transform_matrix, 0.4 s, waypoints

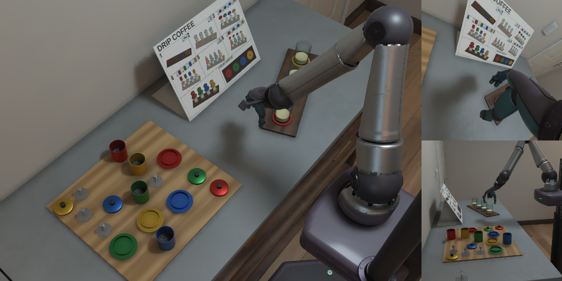R 494 -123 1013, 0 0 -100, 86 -52 1, 70, tips 15 4 125, 24 90 126, 6 90 125, -10 40 66, -21 39 60. Base. Camera -35 720 2180, 39 -46 -80, -76 -65 0
matrix: 0.517 0.856 0.004 0.494 0.856 -0.517 -0.004 -0.123 -0.002 0.006 -1.000 1.013; gripper: 0.070; thumb: 0.015 0.004 0.125; index: 0.024 0.090 0.126; middle: 0.006 0.090 0.125; ring: -0.010 0.040 0.066; little: -0.021 0.039 0.060
base: 0.000 0.000 0.000

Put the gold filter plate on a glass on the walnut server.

matrix: 0.146 0.989 0.002 0.513 0.989 -0.146 0.002 0.047 0.003 0.001 -1.000 0.996; gripper: 0.071; ring: -0.010 0.041 0.066; little: -0.021 0.039 0.059
